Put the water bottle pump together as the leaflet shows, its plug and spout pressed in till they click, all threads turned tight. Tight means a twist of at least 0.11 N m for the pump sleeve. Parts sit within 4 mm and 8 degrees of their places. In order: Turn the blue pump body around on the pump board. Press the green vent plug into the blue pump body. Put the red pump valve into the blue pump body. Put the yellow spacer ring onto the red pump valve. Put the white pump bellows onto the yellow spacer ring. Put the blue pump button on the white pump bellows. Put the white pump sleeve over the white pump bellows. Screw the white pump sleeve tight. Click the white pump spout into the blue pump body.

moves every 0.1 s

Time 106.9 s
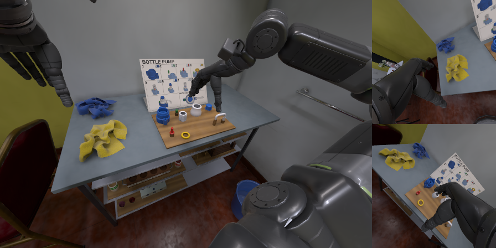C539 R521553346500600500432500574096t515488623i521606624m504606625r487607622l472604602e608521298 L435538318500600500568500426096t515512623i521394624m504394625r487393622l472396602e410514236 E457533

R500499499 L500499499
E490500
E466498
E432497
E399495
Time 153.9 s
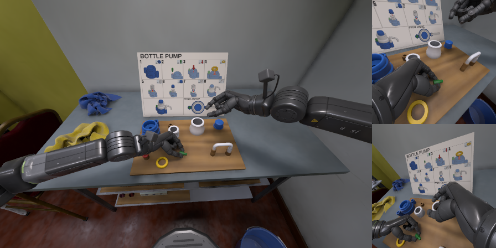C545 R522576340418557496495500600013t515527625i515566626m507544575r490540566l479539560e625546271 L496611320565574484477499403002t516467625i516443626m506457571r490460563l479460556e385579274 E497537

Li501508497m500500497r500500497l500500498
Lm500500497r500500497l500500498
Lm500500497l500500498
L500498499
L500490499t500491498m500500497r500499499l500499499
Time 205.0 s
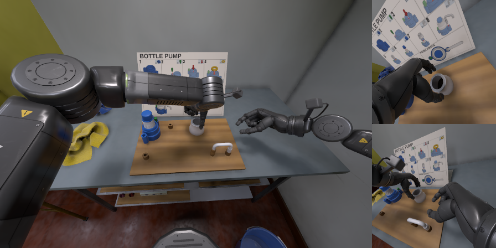C545 R551588332418557496495500600013t515527624i515567626m507544574r490540566l479539560e635554245 L513598352500600501526501403067t515495624i524412625m507412626r490460566l479461559e445533302 E497537

L499510499t500496500i500505500m500505500
L498510499t500496500i500505500m500505500
L499509499t500496500i500505500m500505500
L499507499t500496500i500505500m500505500
L500504499t500496500i500505500m500505500
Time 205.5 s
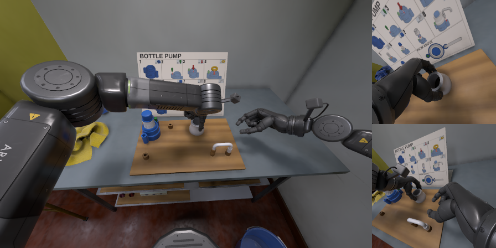C545 R551588332418557496495500600013t515527624i515567626m507544574r490540566l479539560e635554245 L513602352501600500526500403056t515490624i524419625m507419626r490460566l479461559e445536303 E497537

L499501499t500496500i500505500m500506500
Lt500499500i500501500m500501500
L499500499t501487499i499505499m500505498r500500499l500500499
Lt502475496i499510498m499510497r500500497l500500497
Lt502467493i499515498m499515496
L499498499i499515498r500500497l501500497
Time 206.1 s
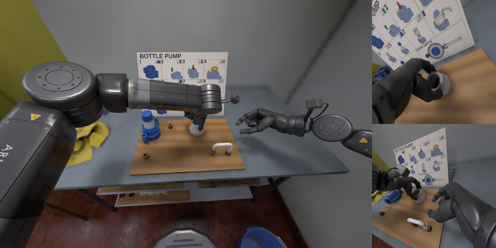C545 R551588332418557496495500600013t515527624i515567626m507544574r490540566l479539560e635554245 L513603352501600500526500403050t515487624i524422625m506421625r490460564l479461557e445537303 E497537

L499490499500498500500t502467492i499517497m500517495r500500497
L498480499500495500500r500500497l501499498
L494468498500488500500i498517497r500500497l500500498
L488460497500481500500e508478494
L479456496500473500500r500499497l500500498
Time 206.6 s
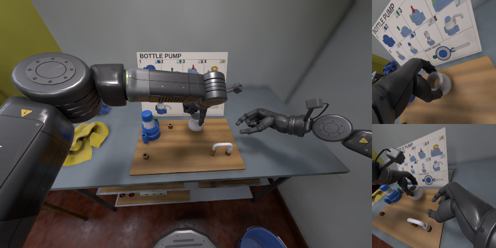C545 R551588332418557496495500600013t515527624i515567626m507544574r490540566l479539560e635554244 L511593351501600500540500408050t515487624i524422625m506421625r490460559l479460554e446531302 E497537

L473459496500469500500
L468464495500466500500
L466469495500466500500r499499499l500499499
L465474495499466500500e502483493
L464477495499466500500e502476489
